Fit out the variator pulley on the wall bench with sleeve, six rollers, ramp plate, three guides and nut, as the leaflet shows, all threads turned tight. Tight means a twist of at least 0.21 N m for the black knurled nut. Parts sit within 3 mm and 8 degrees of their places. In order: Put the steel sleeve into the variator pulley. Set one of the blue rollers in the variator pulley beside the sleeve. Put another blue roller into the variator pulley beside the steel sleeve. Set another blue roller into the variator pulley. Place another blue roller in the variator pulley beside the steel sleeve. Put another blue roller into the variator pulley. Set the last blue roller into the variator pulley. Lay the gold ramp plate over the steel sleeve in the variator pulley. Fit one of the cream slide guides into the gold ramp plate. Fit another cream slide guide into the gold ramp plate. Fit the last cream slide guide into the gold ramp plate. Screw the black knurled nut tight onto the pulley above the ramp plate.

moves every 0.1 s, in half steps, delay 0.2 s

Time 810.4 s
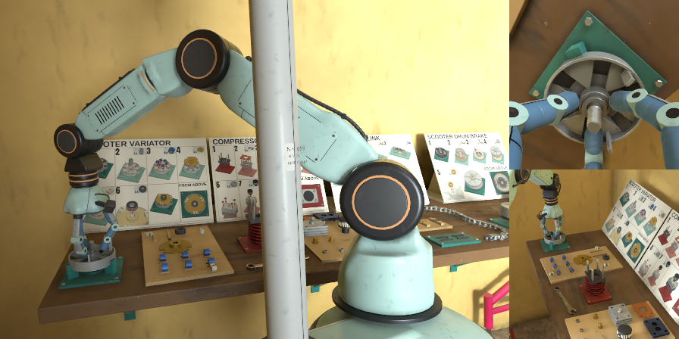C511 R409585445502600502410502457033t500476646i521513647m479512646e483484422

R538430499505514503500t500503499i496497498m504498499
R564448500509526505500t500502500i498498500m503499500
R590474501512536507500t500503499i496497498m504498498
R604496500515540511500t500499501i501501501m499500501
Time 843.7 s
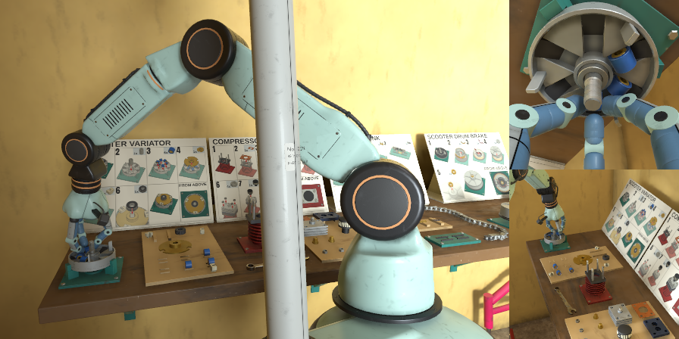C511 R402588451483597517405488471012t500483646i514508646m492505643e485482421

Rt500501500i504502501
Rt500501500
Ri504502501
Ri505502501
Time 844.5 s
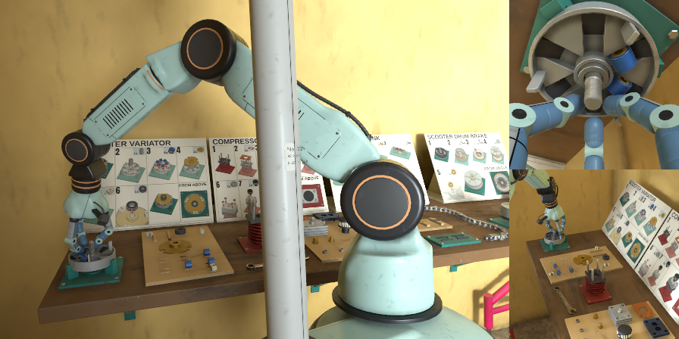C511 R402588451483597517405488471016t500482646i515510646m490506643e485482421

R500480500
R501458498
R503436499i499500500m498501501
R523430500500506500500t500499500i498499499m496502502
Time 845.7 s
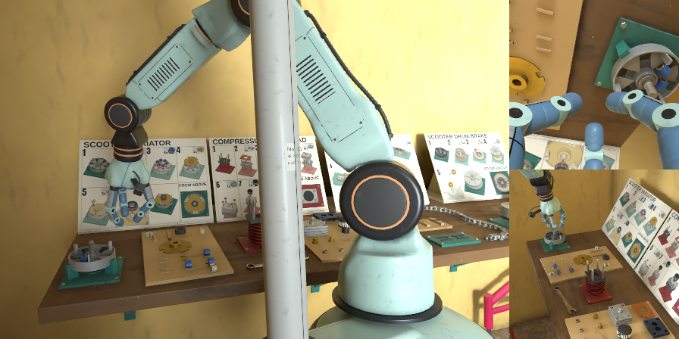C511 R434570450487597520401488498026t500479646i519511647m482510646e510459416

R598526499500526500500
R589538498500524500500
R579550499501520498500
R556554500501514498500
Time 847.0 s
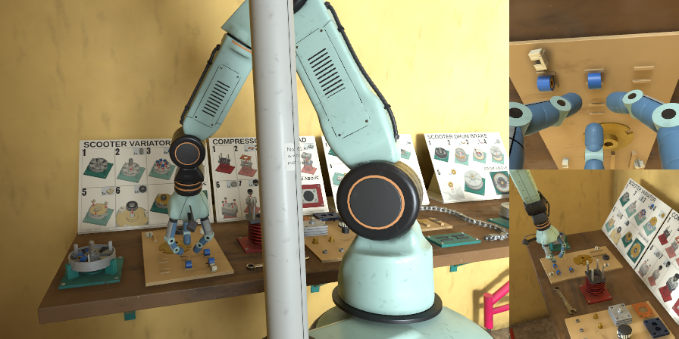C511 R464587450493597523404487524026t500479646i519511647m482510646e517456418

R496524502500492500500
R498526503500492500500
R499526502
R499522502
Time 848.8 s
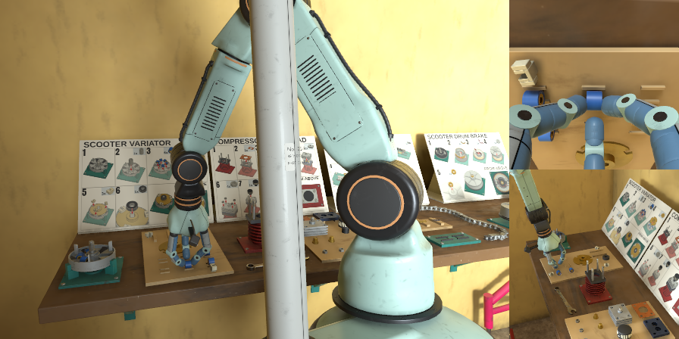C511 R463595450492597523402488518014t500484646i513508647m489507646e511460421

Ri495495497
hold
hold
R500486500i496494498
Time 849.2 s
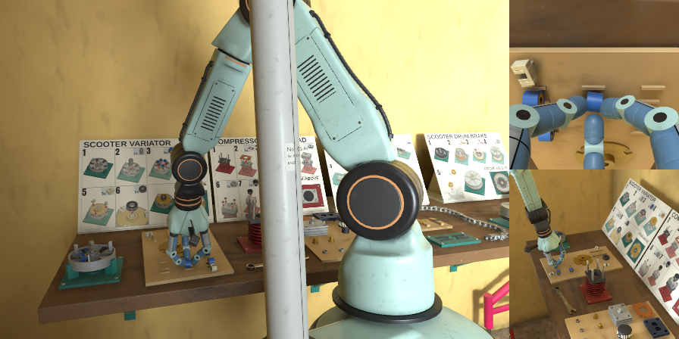C511 R463595450492597523402488518008t500485646i511508646m493504643e511460421

R497466501
R488442500500504500500
R472426500498508499500
R446426501498516499500
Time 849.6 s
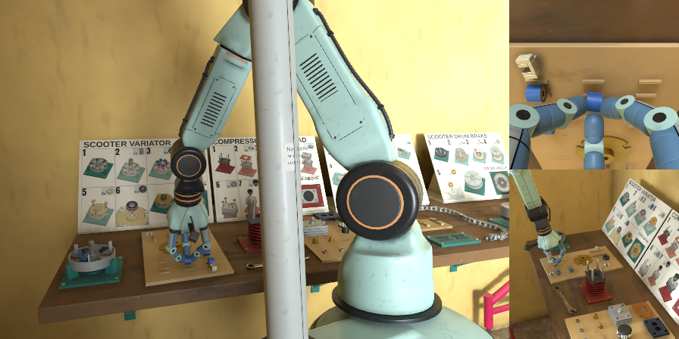C511 R463590450492597523402488518008t500485646i511508646m494503643e515457418

R419438504498524499500
R405452505498530499500
R398462505500532500500
R395472506500532500500t500505498i497493497
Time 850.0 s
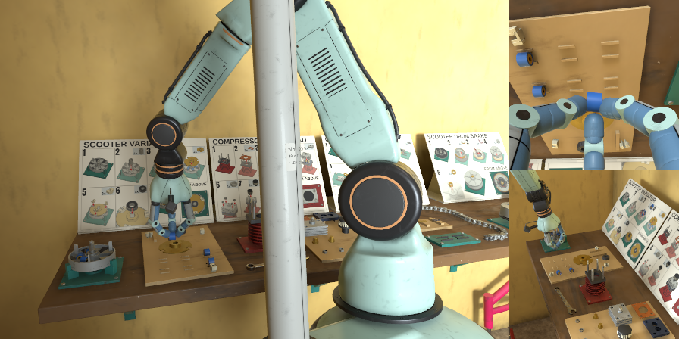C511 R449575451496597523406489532008t500485646i511508646m494503643e512458416

R395480506500532500500
R395490506502534501500
R398504505503532502500
R416528505503524502500
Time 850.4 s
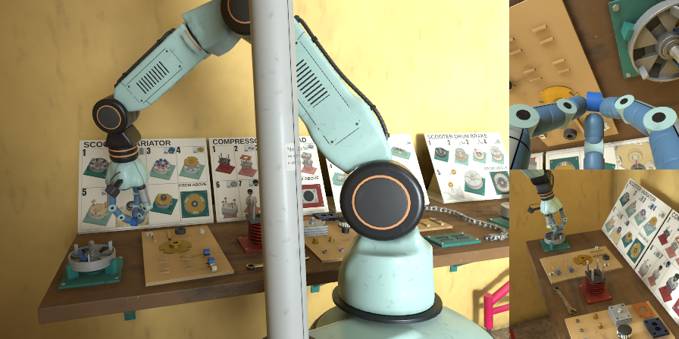C511 R426570452503597523417490554008t500484646i511508646m494503643e496469418

R445550503502516501500
R471556502501508503500
R492548502501502503500
R500532500
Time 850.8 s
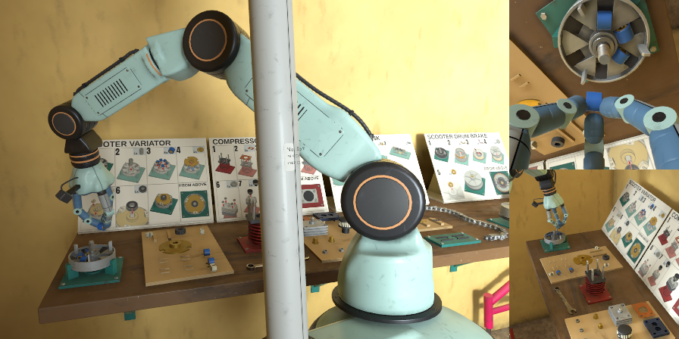C511 R411577453507597523427490567008t500484646i511507646m494503643e484482419

R500516500
R500506500
hold
hold
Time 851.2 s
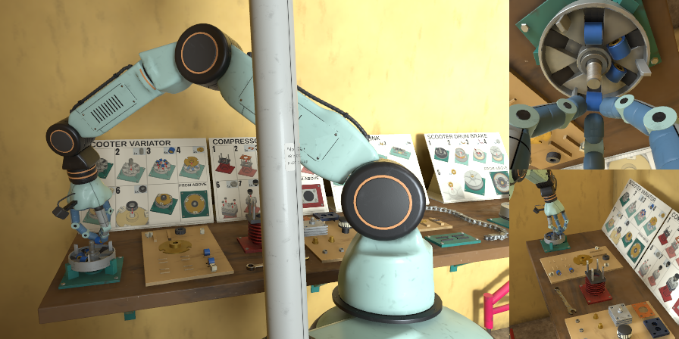C511 R410583453506597523427489568008t500484646i511507646m494503643e483484419

R500508500
R500518500
R500522500
R500518500
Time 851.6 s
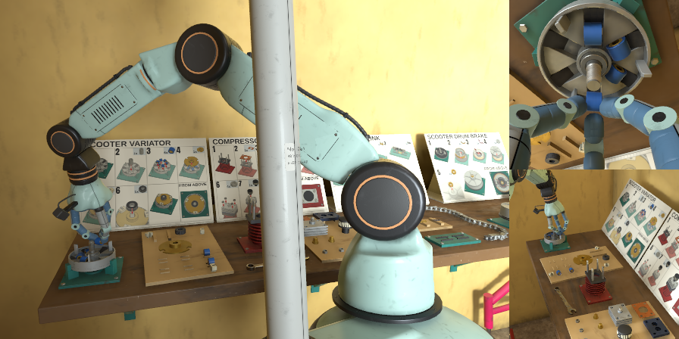C511 R411584453506597523427488568008t500484646i511507646m494503643e482484419

R500512500
R500508500
hold
hold
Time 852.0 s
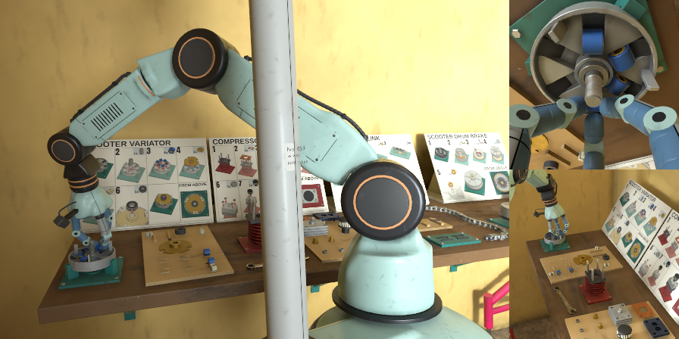C511 R411588453506597523427488568008t500484646i511507646m494503643e481486420

Ri497493497
hold
Rt500504498i498495498
Rt500501499i499499499
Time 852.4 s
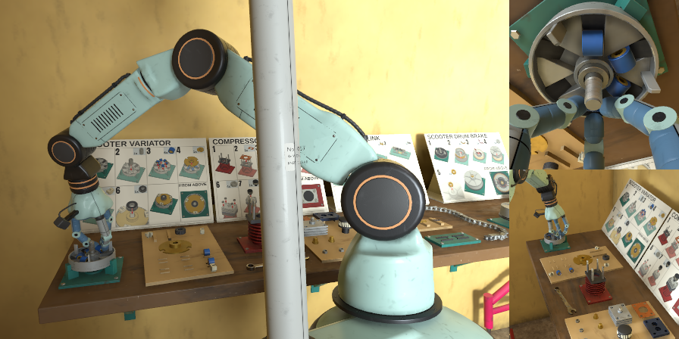C511 R411588453506597523427488568008t500484646i512507646m494503643e481486420

Rt500499500i500501500m499501500
Rt500497500i502502500m497502500
Rt500496500i503502500m496502500
hold
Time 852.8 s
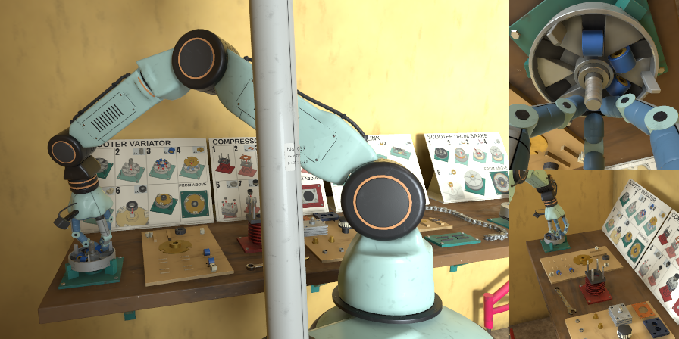C511 R411588453506597523427488568010t500483646i513508646m494504643e481486420

Rt500499500i503501500m496502501
Rt500501500
hold
hold
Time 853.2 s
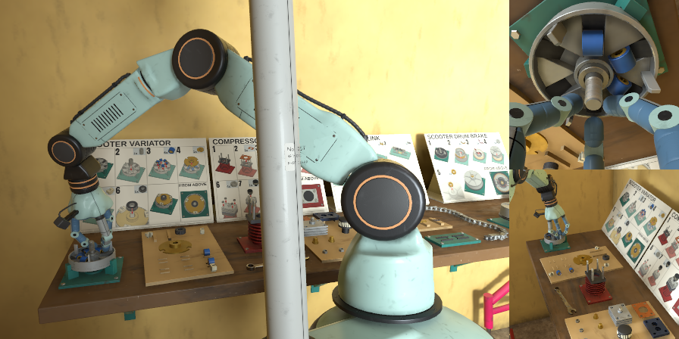C511 R411588453506597523427488568018t500480646i515510646m489506644e481486420

hold
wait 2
R498488499
R500470500
R504446500m498501501
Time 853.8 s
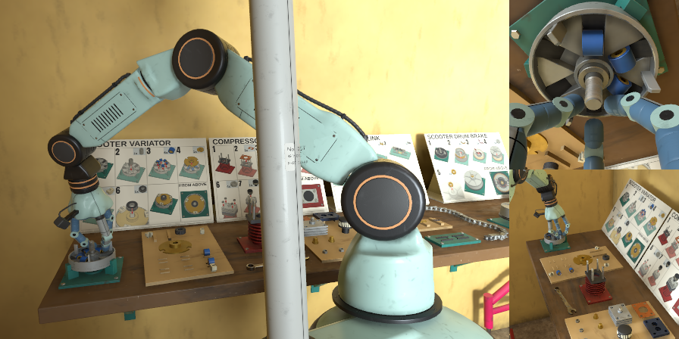C511 R410587453506597523427488568018t500481646i516510646m488507644e481485420

R512430500500498500500t500498501i502500501m496503502
R539436500500490500500m495503502
R568448502498482499500t500498500
R589466503498476499500m497502501
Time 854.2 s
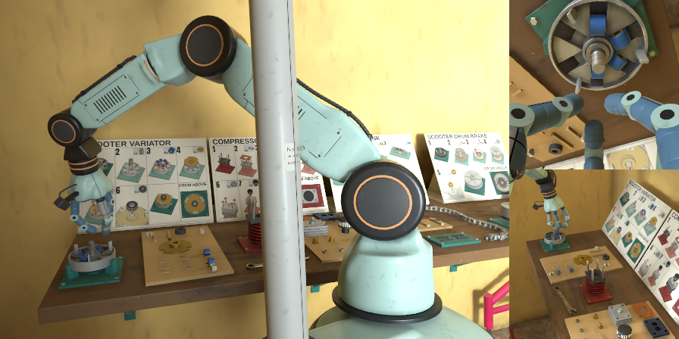C511 R414574453505597524425488565023t500480647i518510647m485509646e488477418

R602482504498472499500
R607496502498470499500
R607504502498472499500
R606510501500472500500
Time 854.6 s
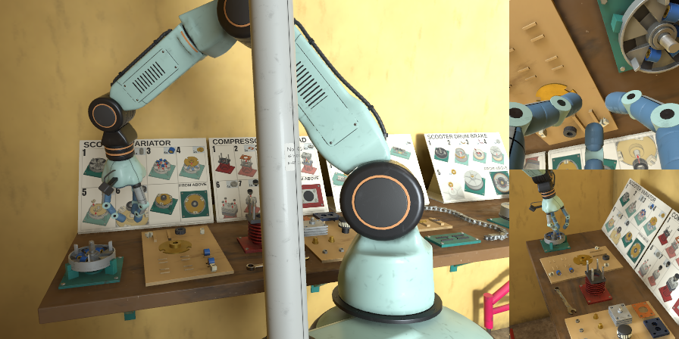C511 R435570454500597523413488548025t500479646i518510647m482510646e506462417

R607514502501472498500
R605520503501472498500
R602528504501472498500
R594540501501476498500
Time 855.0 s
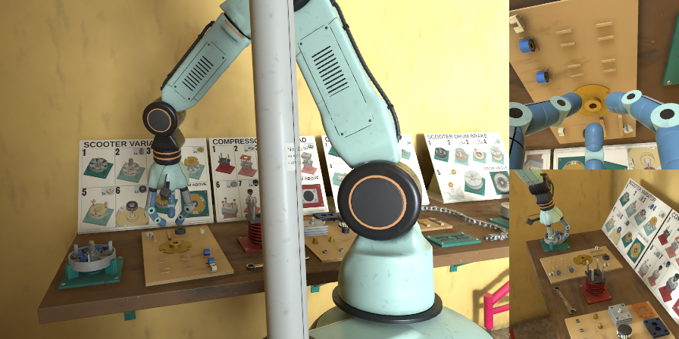C511 R458573454494597523405488529026t500479646i518510647m482511646e522453415

R578550501500480500500
R553554501500486500500
R525546501501494498500
R506530501501498498500
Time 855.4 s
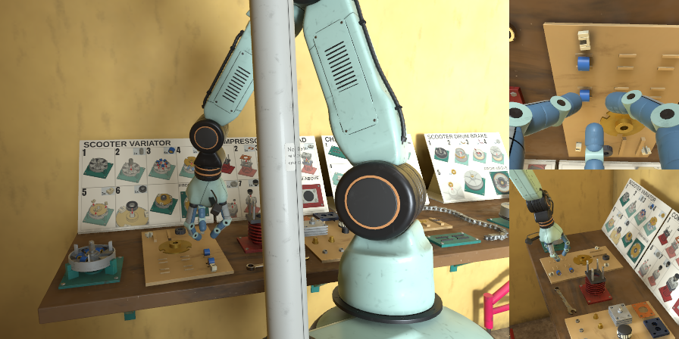C511 R475583454490597523402487514026t500479646i518510647m482511646e527452416

R500514500
R500504500
R500502500
hold
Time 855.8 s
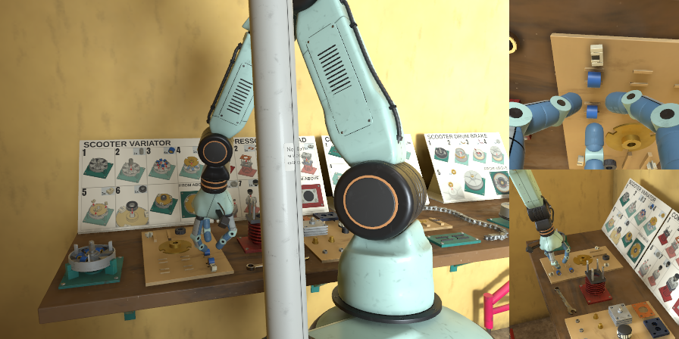C511 R476587454491597523402488513026t500479646i518510647m482511646e525453418

R500500500
R500500500
R500508500500502500500
R499518502498504499500
R498526503498506499500
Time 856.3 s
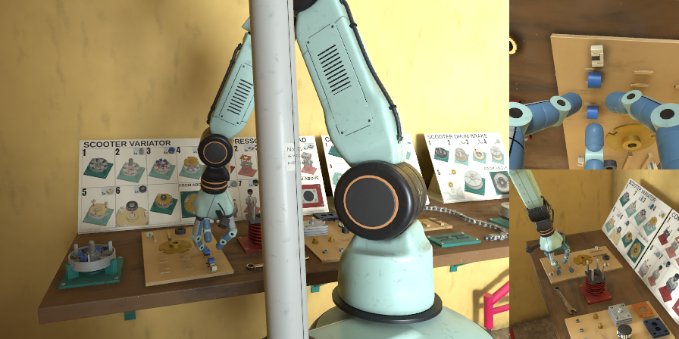C511 R476588454491597523402488513026t500479646i518510647m482511646e524453418

R498528503500506500500
R499526502500504500500
R500520500500502500500
R500514500
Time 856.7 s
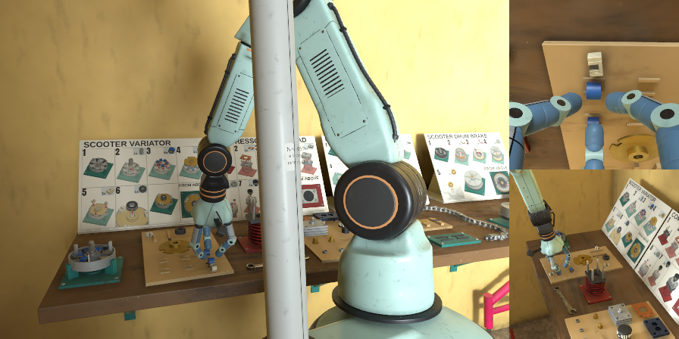C511 R476593455492597522402488517026t500479646i518510647m482511646e519456421

R500508500
hold
hold
hold
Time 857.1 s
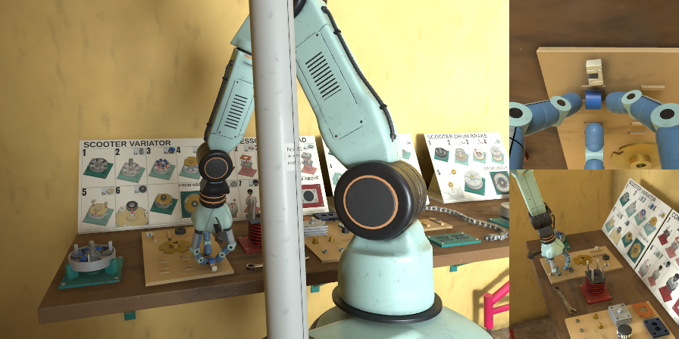C511 R476595455492597522402488517026t500479646i518510647m482511646e518457423

Rt500504500i495497499m504498500
hold
Rt500504500i495497500m504497500
Rt500504500i496498500m504497500
Rt500502500i499500500m504498500
Rt500502499i496498498m503498498
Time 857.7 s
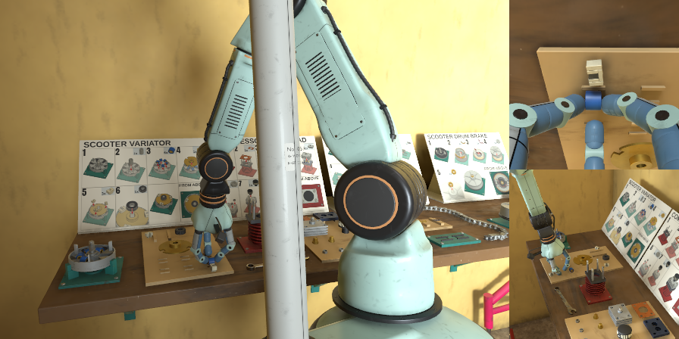C511 R476595455492597522402488517017t500483646i514508647m486508647e518457422

Rt500504498i493495496m505497497
Ri494495496
Rt500506498i494494497m504498498
hold
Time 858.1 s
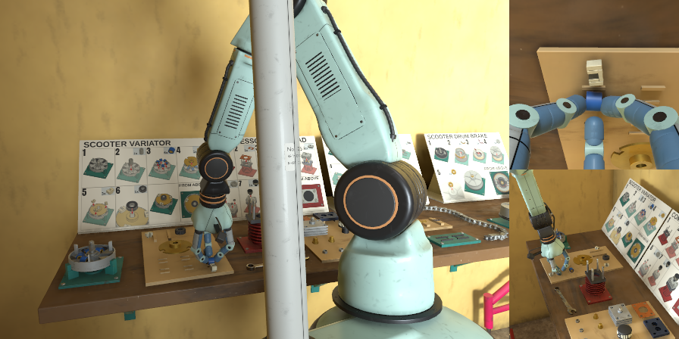C511 R476595455492597522402488517011t500484646i511508646m491505645e518457422

Ri496494498
Ri496494497
hold
R500494500
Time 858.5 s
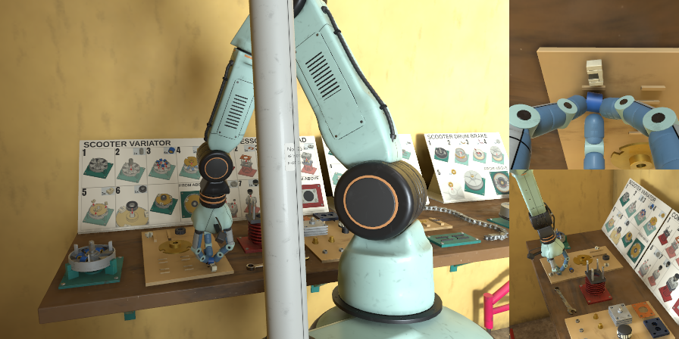C511 R476595455492597522402488517008t500484647i511508646m494504643e518457422

R500482500
R496460500500504500500
R487438499499512502500i497493497
R468432495497526501500
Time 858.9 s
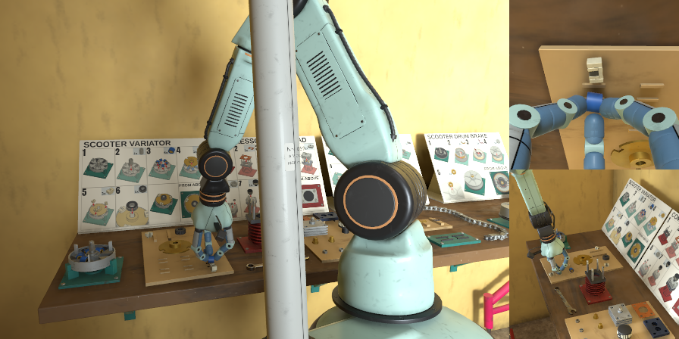C511 R476592455492597523402488518008t500484647i511508646m494504643e521455420

R442438492493542500500
R427450490490554501500
R420460491493560500500
R418470490494562499500
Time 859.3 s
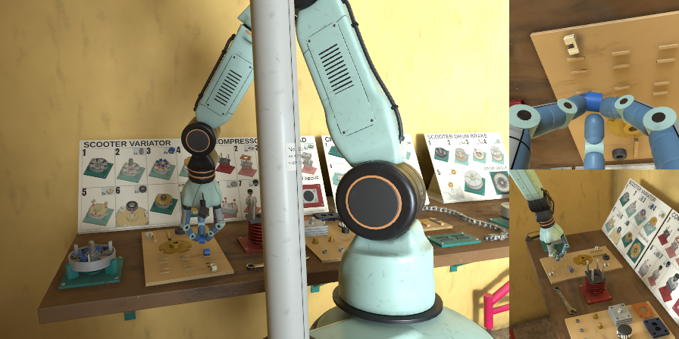C511 R467579454497598521410488541008t500484647i511507646m494504643e522454416

R415474490496564500500
R414478489498566499500
R416482489498566499500
R414486489499566497500
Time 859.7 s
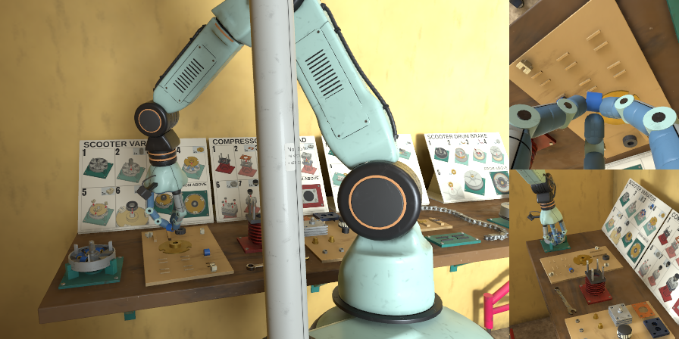C511 R449572451507598516439491578008t500484647i511507646m494504643e510460418

R415490490502566497500
R415500490505564496500
R417510491505564496500
R429526491505554496500
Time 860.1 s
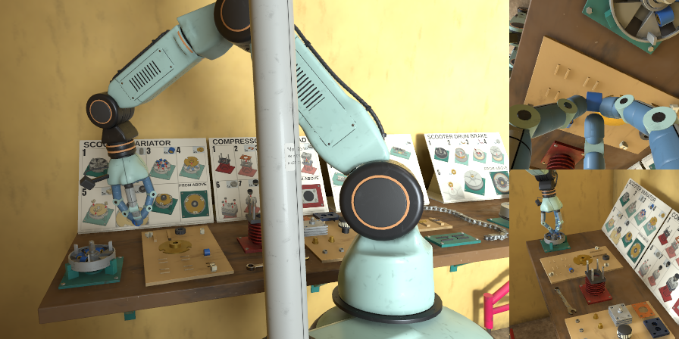C511 R431569449517598510484492598008t500484647i511507646m494504643e494472419

R448544493506538497500
R470552496505524499500
R487548499
R497536501
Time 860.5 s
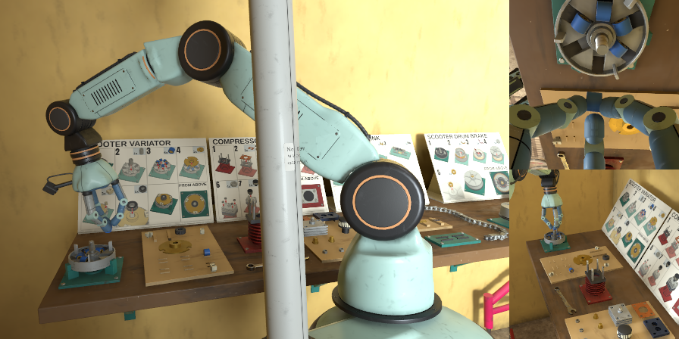C511 R417576447524597507519488597008t500484647i511507646m494504643e481486420

R502520501
R502508501
hold
hold
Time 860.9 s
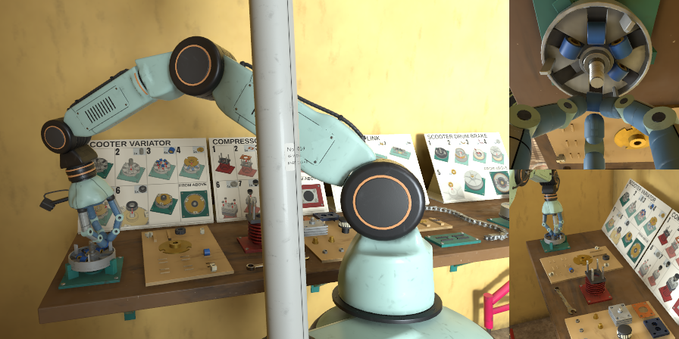C511 R417583447524597507521488597008t500484647i511507646m494504643e480488421

R498510503
R497520505
R498522503
R499520502t499506497i497493497
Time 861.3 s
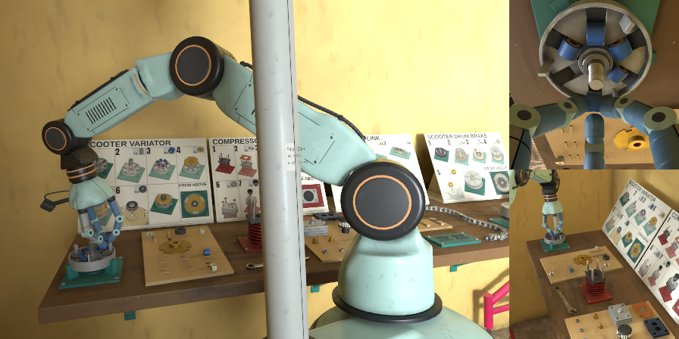C511 R417584447523597507521488597008t500484647i511507646m494504643e479490421

R500514500
R500508500
R500504500
hold
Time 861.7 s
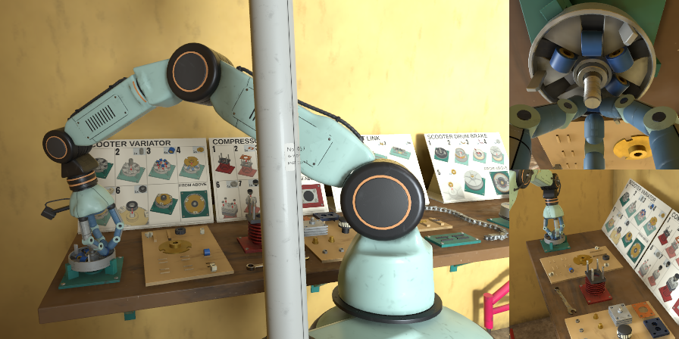C511 R416588448523597507521488597008t500485646i511507646m494504643e478491422

hold
R500500500
R500498500
R501498498
